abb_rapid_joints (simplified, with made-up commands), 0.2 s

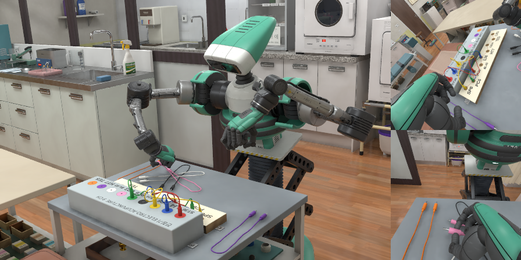R joints 116 35 -112 94 125 -110 -95, 416 -203 41, -16 -51 -84, -95 30 0, 1, tips 17 35 106, 19 56 108, 7 45 63, -10 42 56, -22 42 51. L joints 90 73 -44 109 97 -82 2, 528 272 225, -4 -5 -100, -82 57 0, 12, tips 18 -28 106, 17 -66 108, 6 -44 74, -10 -40 66, -21 -39 59. Torso joints 114. Base. Camera 1573 1043 676, -71 -64 -28, -66 75 -5
T_ROB_R: MoveAbsJ [115.9,35.1,-112.1,93.6,124.6,-110.1,-94.5], v10, fine, tool0;
T_ROB_R: g_MoveTo 0.7;
T_ROB_R: Set_thumb [16.6,34.7,106.4];
T_ROB_R: Set_index [18.9,55.8,107.5];
T_ROB_R: Set_middle [6.6,45.0,62.5];
T_ROB_R: Set_ring [-9.9,42.5,55.9];
T_ROB_R: Set_little [-21.9,41.9,51.0];
T_ROB_L: MoveAbsJ [90.3,72.6,-44.4,108.5,97.1,-81.9,1.6], v10, fine, tool0;
T_ROB_L: g_MoveTo 11.7;
T_ROB_L: Set_thumb [17.9,-28.0,106.3];
T_ROB_L: Set_index [17.4,-65.9,107.9];
T_ROB_L: Set_middle [6.5,-43.6,74.0];
T_ROB_L: Set_ring [-9.8,-40.1,66.3];
T_ROB_L: Set_little [-21.1,-39.1,59.4];
Set_torso [113.7];
Set_base [0.0,0.0,0.0];

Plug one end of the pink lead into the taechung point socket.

T_ROB_R: MoveAbsJ [119.0,32.4,-110.2,91.5,131.0,-111.0,-89.2], v300, fine, tool0;
T_ROB_R: g_MoveTo 0.0;
T_ROB_R: Set_thumb [16.7,40.7,103.4];
T_ROB_R: Set_index [19.8,49.5,103.9];
T_ROB_R: Set_middle [6.6,45.0,62.4];
T_ROB_R: Set_ring [-10.0,42.6,55.6];
T_ROB_R: Set_little [-21.4,41.6,51.4];
T_ROB_L: MoveAbsJ [90.6,72.5,-44.2,108.5,97.3,-82.2,1.6], v10, fine, tool0;
T_ROB_L: g_MoveTo 11.6;
T_ROB_L: Set_thumb [17.8,-27.8,106.3];
T_ROB_L: Set_index [17.3,-65.7,107.9];
T_ROB_L: Set_middle [5.7,-43.6,74.1];
T_ROB_L: Set_ring [-9.9,-40.4,65.6];
T_ROB_L: Set_little [-20.9,-39.1,59.4];
Set_torso [111.7];
